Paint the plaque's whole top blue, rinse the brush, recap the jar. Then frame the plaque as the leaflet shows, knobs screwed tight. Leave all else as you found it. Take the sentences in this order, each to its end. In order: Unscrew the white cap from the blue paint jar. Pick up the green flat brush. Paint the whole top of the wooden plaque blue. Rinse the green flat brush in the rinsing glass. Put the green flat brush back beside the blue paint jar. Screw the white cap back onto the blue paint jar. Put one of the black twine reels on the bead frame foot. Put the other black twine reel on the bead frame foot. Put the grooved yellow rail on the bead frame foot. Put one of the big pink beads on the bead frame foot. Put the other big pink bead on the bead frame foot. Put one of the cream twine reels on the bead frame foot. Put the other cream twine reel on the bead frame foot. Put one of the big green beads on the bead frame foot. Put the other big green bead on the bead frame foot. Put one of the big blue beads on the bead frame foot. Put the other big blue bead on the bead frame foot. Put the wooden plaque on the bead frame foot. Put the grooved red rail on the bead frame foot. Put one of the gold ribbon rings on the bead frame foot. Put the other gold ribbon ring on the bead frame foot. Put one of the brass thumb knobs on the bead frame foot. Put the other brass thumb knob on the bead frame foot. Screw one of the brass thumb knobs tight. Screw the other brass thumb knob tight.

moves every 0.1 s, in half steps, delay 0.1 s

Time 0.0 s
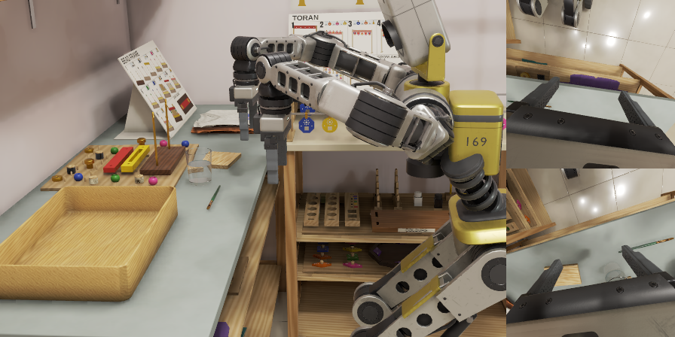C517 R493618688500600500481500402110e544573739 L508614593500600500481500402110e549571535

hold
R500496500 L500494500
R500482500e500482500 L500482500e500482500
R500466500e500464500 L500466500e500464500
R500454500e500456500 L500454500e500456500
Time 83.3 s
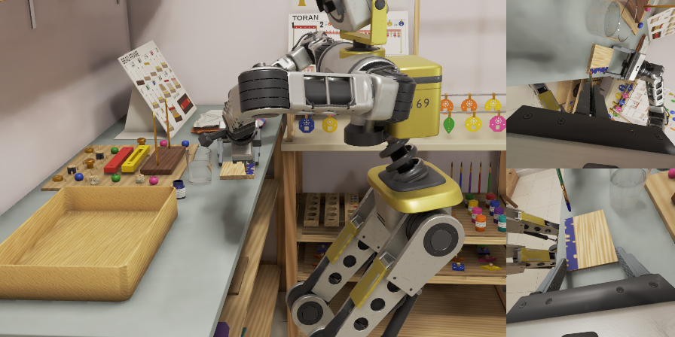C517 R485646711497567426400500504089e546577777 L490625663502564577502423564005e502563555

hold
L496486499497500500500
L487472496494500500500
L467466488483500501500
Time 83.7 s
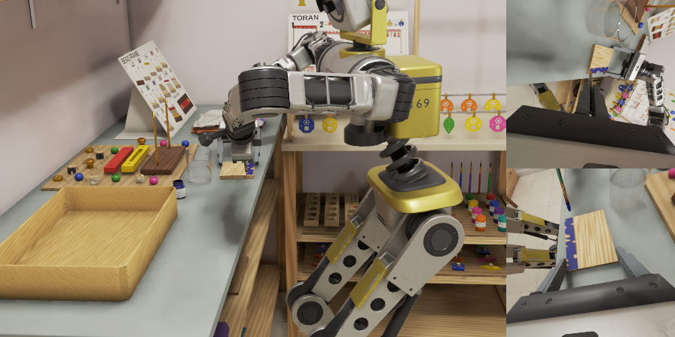C517 R485646711497567426400500504089e546577777 L490623663502565576502424565005e503561555

L450466483475500501500
L440464482469500501500
L436464478466500501500
L434464477466500501500
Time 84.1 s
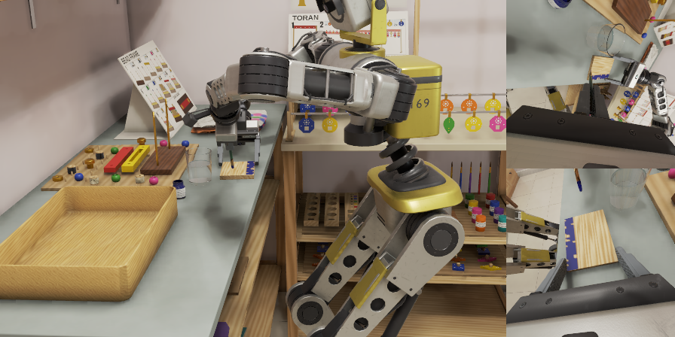C517 R485646711497567426400500504089e546577777 L478615659502579561502439579005e502554561

L433464478466500501500
L431470477466500501500
L431478477466500501500
L431488477469500501500
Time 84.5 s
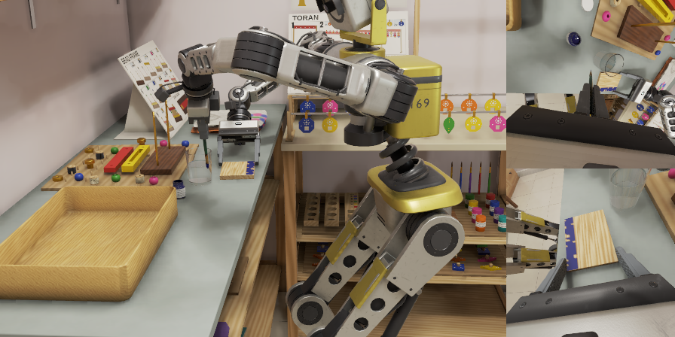C517 R485646711497567426400500504089e546577777 L463608654501592539503461592005e499547574

L434496477470500502500
L448500482476500502500
L464502488485500502500
L483516495492500500500
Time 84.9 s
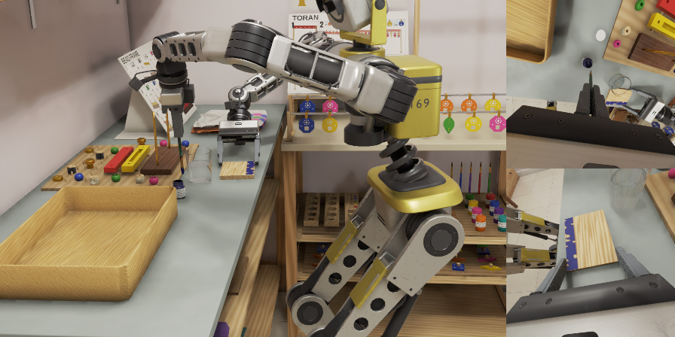C517 R485646711497567426400500504089e546577777 L450607650501598520503480598005e497547585

L496528502
L499538507
L500542508
L500540508
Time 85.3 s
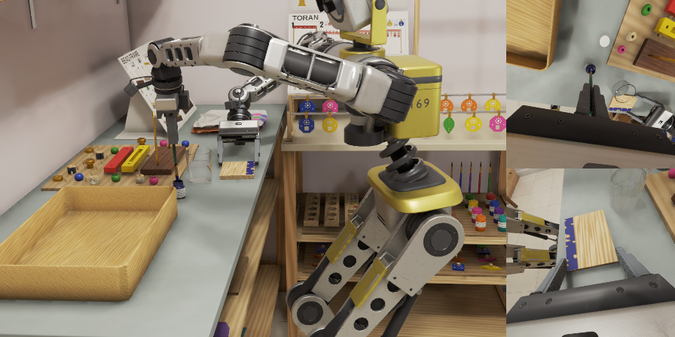C517 R485646711497567426400500504089e546577777 L449613650501599517503483598005e495551587

L500532506
L500518503
L500502500
L500486497
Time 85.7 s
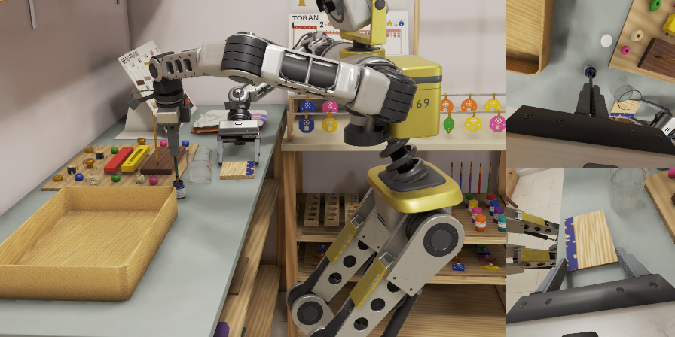C517 R485646711497567426400500504089e546577777 L449619651501598517503483598005e494553587

L500472494
L500462494
L500458494
L500462492
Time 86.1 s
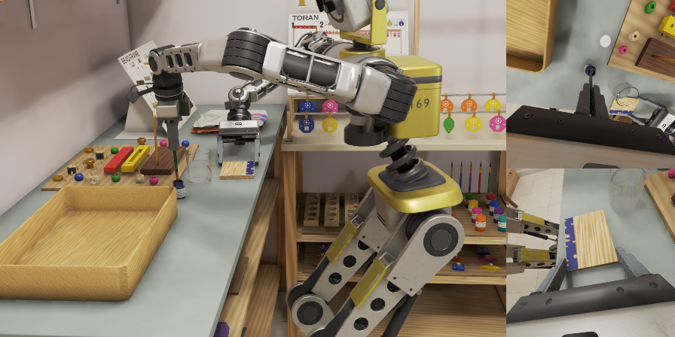C517 R485646711497567426400500504089e546577777 L449612650501598517503483598005e496550586

L501466496
L512470508506500500500
L523472525511500500500
L540466543518500501500
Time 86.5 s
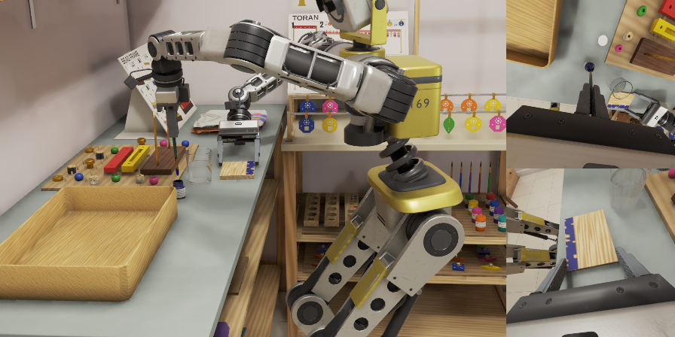C517 R485646711497567426400500504089e546577777 L451605651501598520503480598005e497547584

L556460558524500501500
L567464568528500499500e512478484
L572474575530500498500e509486487
L575490578530500498500
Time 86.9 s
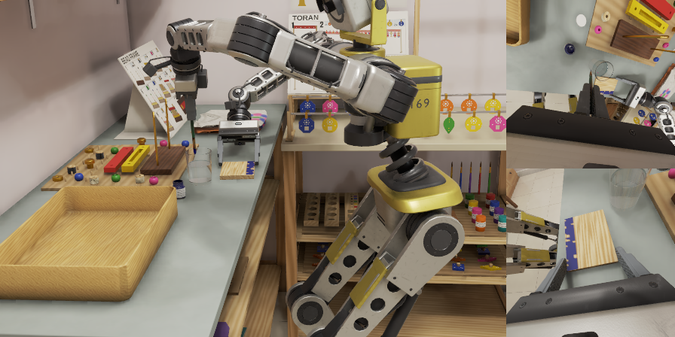C517 R485646711497567426400500504089e546577777 L464597664500592538503462592005e499543581

L573508577531500499500
L566534570532500497500
L557556562532500497500
L547574549531500499500
